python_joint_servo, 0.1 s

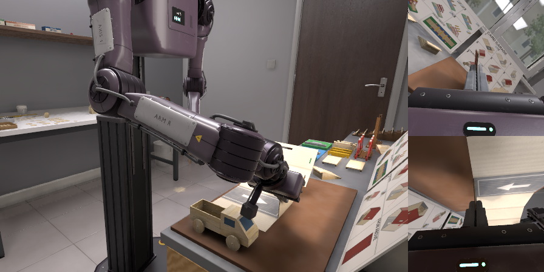R joints 12 16 1 66 -77 -25 170, 484 -127 59, 17 72 -67, -97 23 0, 1. L joints -12 18 -60 71 70 30 80, 388 115 99, 98 -9 15, -17 -72 67, 1. Torso joints 803. Base. Camera 533 -703 338, -40 88 -24, 91 42 3
right.servo_j([0.216, 0.272, 0.011, 1.149, -1.341, -0.439, 2.975])
right.gripper.move(0.001)
left.servo_j([-0.215, 0.309, -1.041, 1.241, 1.217, 0.520, 1.395])
left.gripper.move(0.001)
torso.move(0.803)
base.move(0.000, 0.000, 0.000)

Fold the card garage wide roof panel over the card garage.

right.servo_j([0.218, 0.271, 0.010, 1.140, -1.339, -0.435, 2.969])
right.gripper.move(0.000)
left.servo_j([-0.212, 0.332, -1.077, 1.303, 1.219, 0.516, 1.199])
left.gripper.move(0.000)
